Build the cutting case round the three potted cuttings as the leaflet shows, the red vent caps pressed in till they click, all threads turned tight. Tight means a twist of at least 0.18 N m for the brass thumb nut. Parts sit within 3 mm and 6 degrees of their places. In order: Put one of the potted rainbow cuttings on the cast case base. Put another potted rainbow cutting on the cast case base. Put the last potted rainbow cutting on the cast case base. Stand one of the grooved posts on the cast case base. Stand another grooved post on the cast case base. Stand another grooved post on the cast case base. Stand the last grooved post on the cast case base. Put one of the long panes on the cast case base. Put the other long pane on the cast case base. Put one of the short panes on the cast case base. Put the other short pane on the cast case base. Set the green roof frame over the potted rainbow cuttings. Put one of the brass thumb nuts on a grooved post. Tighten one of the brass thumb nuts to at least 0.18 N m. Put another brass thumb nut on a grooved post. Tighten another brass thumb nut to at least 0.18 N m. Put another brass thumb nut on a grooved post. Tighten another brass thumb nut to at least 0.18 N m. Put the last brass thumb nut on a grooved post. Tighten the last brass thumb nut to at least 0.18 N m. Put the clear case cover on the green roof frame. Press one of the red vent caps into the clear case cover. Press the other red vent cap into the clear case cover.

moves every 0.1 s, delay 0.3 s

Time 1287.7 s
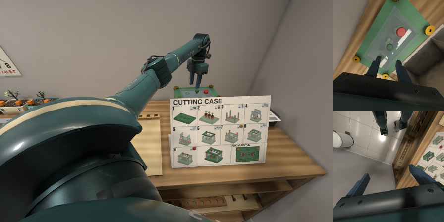C539 R577544250500600500440500580110e603502180 L537582410501600500548500412042e490543352 E553538

L451506489
L445507487
L444507486
L444507486
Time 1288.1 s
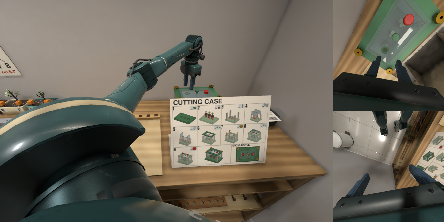C539 R577544250500600500440500580110e603502180 L523584406501600501548500412042e471548355 E553538

L444507487499499500500
L444507487
L444507487
L443507487
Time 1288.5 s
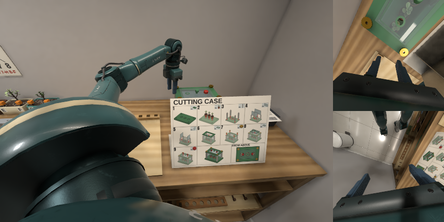C539 R578544250500600500440500580110e603502180 L500587401501600501548501412042e445549352 E553538

L443506487
L444506486
L444506487500500499500
L444507487e467477467
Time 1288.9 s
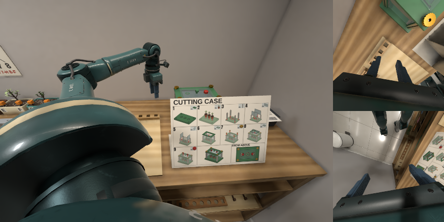C539 R578544250500600500440500580110e603502180 L476590395501600501548500412042e424542342 E553538

L444506487500499500500
L444507487
L444507487
L444507487
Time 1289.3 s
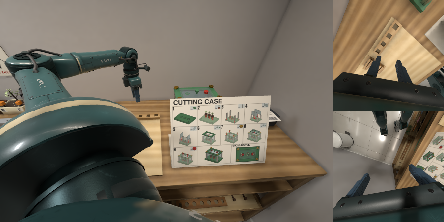C539 R577544250500600500440500580110e603502180 L454593390502600501549500413042e410532328 E553538

L444508487e484492471
L444508487
L445509487
L444509487
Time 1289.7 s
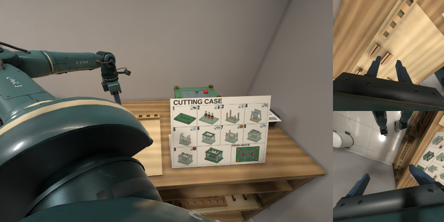C539 R577544250500600500440500580110e603502180 L430596384502600501549500413042e402526316 E553538

L444510487e491502481
L445511486500499500500e491507483
L445512487
L445513487
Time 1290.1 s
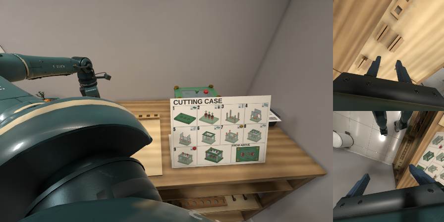C539 R577544250500600500440500580110e603502180 L407600379502600501549500413042e398525307 E553538

L446514487500500501500
L447517487
L447519487
L450524488e498524505
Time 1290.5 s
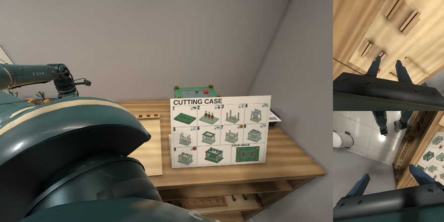C539 R577544250500600500440500580110e603502180 L385606373502600501550500413042e396529302 E553538

L455527490e500528508
L470528493
L483524497
L494514500
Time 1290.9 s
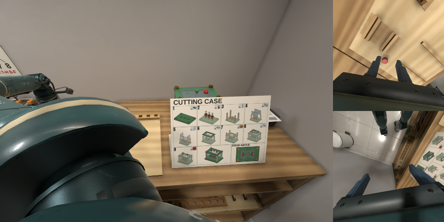C539 R577544250500600500440500580110e603502180 L364616368503600501550500413042e395538304 E553538

hold
hold
hold
L500500500
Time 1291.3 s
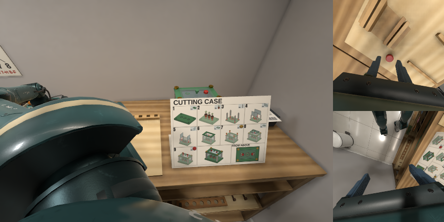C539 R577544250500600500440500580110e603502180 L360623367502600501550500413042e396544306 E553538

L500501499
L498506496500499500500
L497511493
L498517494
L499520497
